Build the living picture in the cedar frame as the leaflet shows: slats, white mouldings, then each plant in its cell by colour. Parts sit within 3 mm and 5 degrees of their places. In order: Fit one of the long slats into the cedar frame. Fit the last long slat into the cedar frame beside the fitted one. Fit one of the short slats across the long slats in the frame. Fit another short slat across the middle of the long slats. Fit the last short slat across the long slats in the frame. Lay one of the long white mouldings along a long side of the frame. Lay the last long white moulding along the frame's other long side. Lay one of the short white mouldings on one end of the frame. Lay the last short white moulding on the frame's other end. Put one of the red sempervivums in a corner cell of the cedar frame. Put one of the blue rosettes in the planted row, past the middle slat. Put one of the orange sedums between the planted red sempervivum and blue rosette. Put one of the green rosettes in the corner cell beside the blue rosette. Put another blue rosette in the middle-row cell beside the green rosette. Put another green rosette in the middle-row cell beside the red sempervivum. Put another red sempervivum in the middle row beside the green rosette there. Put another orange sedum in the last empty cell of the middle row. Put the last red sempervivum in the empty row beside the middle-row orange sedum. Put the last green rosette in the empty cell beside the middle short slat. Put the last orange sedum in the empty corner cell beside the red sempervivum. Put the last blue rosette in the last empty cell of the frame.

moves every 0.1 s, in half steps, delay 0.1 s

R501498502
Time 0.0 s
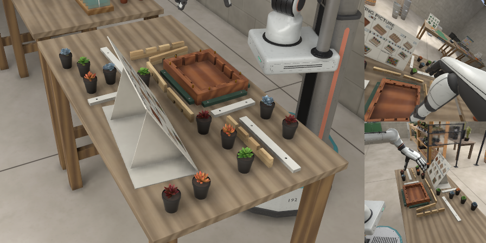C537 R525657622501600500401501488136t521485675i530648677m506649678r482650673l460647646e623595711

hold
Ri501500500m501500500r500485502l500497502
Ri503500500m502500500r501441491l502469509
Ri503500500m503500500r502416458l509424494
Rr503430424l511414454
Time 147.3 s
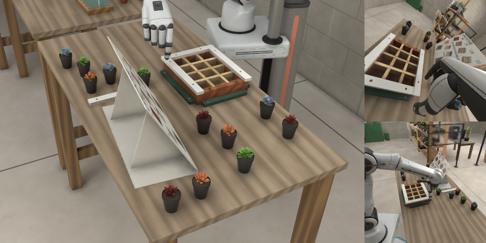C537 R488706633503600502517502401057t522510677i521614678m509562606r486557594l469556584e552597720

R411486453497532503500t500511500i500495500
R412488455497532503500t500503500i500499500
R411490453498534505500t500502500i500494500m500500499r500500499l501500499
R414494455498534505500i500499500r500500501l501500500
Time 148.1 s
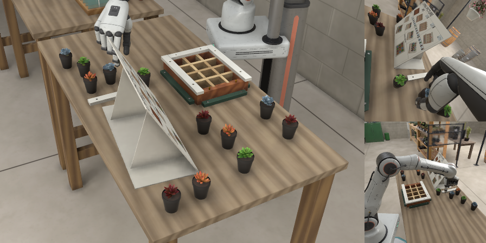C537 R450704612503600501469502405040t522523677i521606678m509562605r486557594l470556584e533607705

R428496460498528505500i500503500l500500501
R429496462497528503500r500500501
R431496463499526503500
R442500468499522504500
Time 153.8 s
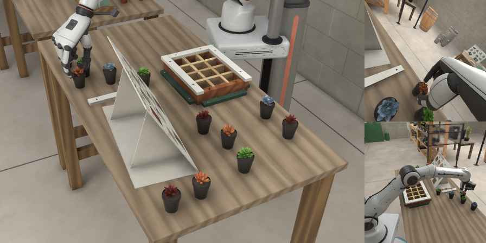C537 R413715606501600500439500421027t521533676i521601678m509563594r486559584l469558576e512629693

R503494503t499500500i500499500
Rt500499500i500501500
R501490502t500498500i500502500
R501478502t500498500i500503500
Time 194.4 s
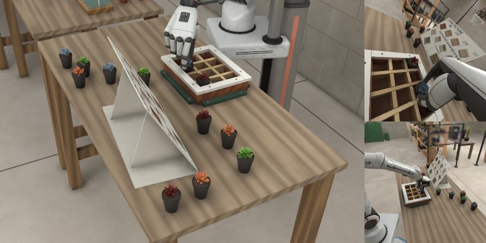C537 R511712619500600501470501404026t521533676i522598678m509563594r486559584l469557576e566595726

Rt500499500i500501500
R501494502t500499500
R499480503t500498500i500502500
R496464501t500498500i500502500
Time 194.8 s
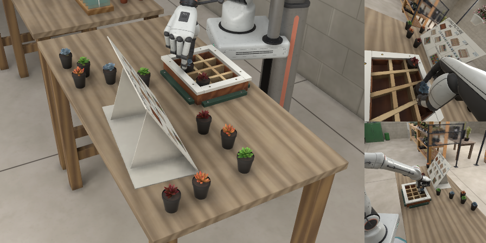C537 R511711619501600500470501404029t521531677i522600678m509563594r486559584l469557576e566595726

R487446500500504500500t500494500i500506500m500500502r500500502l500500501
R474438499500508500500t501493500i500509500m500499506r500499503l500499502
R441448496500514500500m500499508r499501505
R413472493502520499500m500500508r499501505l500500502
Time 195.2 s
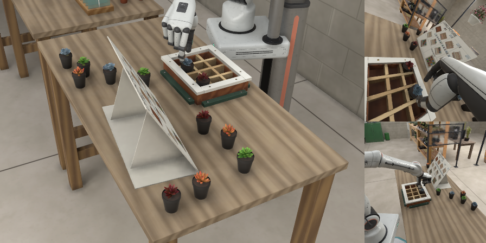C537 R508701619501600500468500405037t521526677i521606678m509562596r486558586l469557577e568595729

R399492490502522499500r500501504l501500502
R394498489501524502500m500500503r500500503l501500502
R395500491499524503500r500499502l500500502
R395500491499524503500l500500502
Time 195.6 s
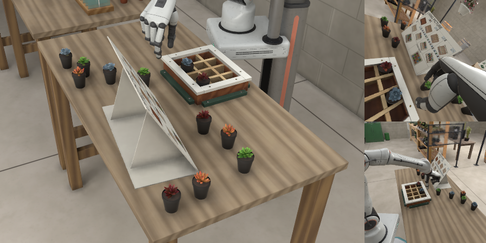C537 R488697616502600501453502412041t522523677i521610678m509562604r486559591l469557580e560596721

R395500491499524503500r500499501l500500502
R394500489499524504500r500499501l501500502
R396500488499524504500r500499501l501500502
R397500490499524503500r500499501
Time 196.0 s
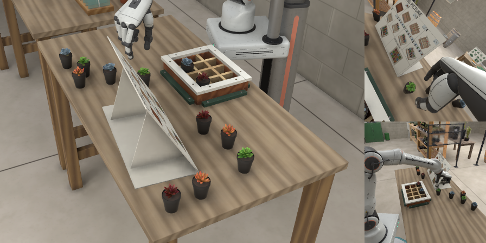C537 R465698613502600500438502422041t522523677i521610678m509562605r486558593l469556582e549599712

R397500490499524503500l500499502
R394500489499524504500
R396500488499524504500
R397500490499524504500l501500500
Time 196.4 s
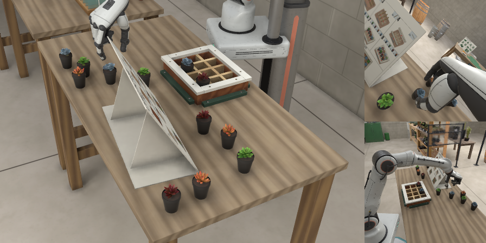C537 R442698610502600500425502434041t522523677i521610678m509562605r486557594l469556584e537606703

R399502490499524504500
R403506490499522504500
R423522492499518503500
R449534495499512503500
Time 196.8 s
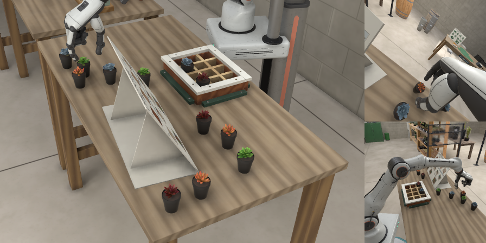C537 R420699607502600500414502448041t522523677i521610678m509562605r486557594l470556584e523618694

R473532497499506504500
R489520500499502504500
R498508501
hold
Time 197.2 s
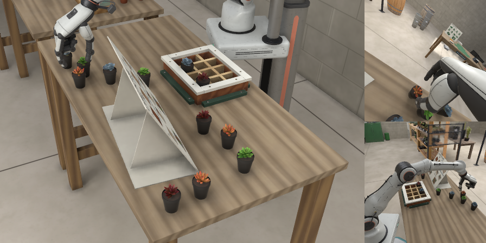C537 R412705606501600500412501453041t522523677i521610678m509562605r486557594l470556584e518624691

hold
hold
hold
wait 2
R505496502
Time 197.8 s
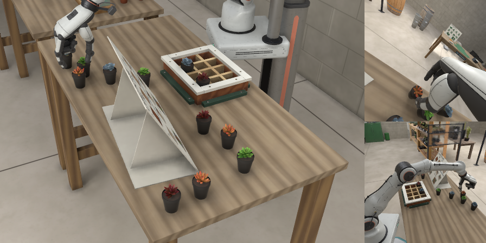C537 R412706606500600500412501453041t522523677i521610678m509562605r486557594l470556584e518624691

hold
hold
R501498502
hold
R501506502t500506500i500495500
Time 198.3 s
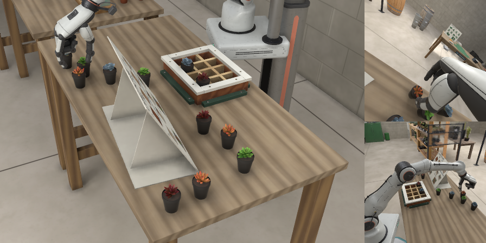C537 R412705606500600500412500453041t522523677i521610678m509562605r486557594l470556584e518624691

R503520503
R503534503i500495500
R503536503t500505500i500495500
R503528503i500495500
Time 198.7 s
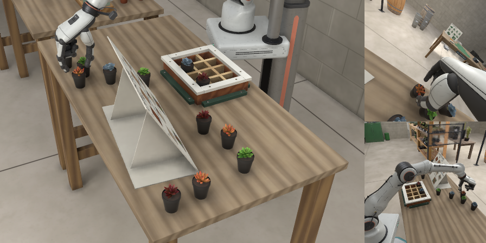C537 R412711606501600500412501453033t522529677i522605678m509562605r486557594l470556584e518625690

R503518503t500504500i500495500
R501510502t500498500i500495500
Rt500499500i500499500
Rt500504499i500496499m499500499r500500499l500500499
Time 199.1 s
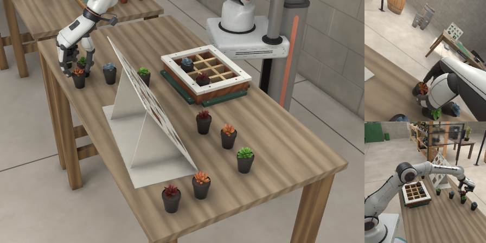C537 R412715606501600500412501453028t522531677i522599678m509562605r486557594l470556584e517626690

Rt500507499i500495499m500500496r500500496l500500496
Rm500500495
Rm500500495r500500496l501501496
Rm500500495r500500496l501501497
R503488503m500500496r500501496l501501497
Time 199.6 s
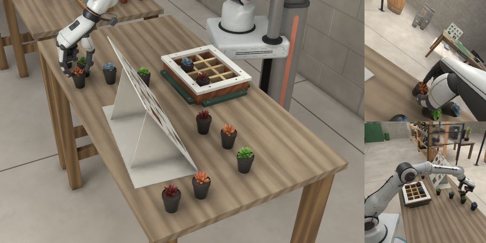C537 R412715606500600500412501453026t522533676i521599678m509562600r486557590l470556580e517626690

R505474502500502500500m500501496r500501497l500501497
R511452502
R522432503500504500500r500502498
R539420501500508500500
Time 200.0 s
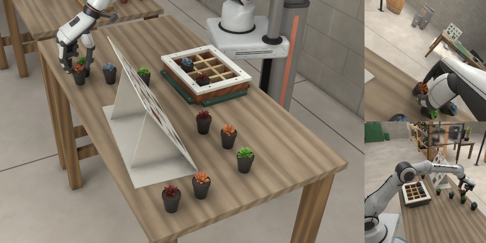C537 R413710606500600500411500454027t522533676i521599678m509563595r486557586l470558577e519624691

R558416501500512500500
R572418500502514499500
R581422501502516499500
R589440500502518499500
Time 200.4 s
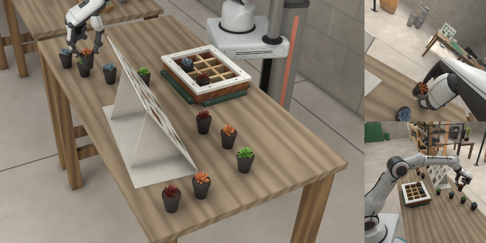C537 R424693606500600500408500462027t522533676i521599678m509563594r486559584l470558576e528615694

R600462500501520497500
R608480499501522497500
R610492499501524497500
R611498501503524497500
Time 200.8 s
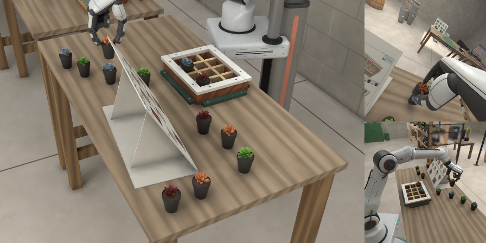C537 R445684606499600499403499476027t522533676i521599678m509563594r486559584l470558576e542606699

R611500501504522499500
R613500500504522499500
R614502499501522497500
R613504500501524497500
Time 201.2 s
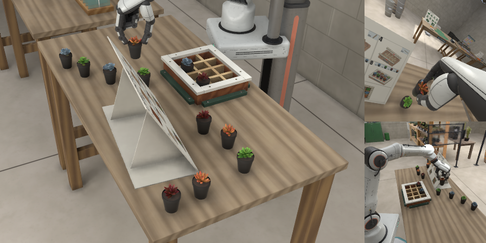C537 R468683606499600500400499494027t522533676i521599678m509563594r486559584l470558576e553601703

R610508499503524497500
R610514499503522497500
R610518499503522497500
R608520499501522497500
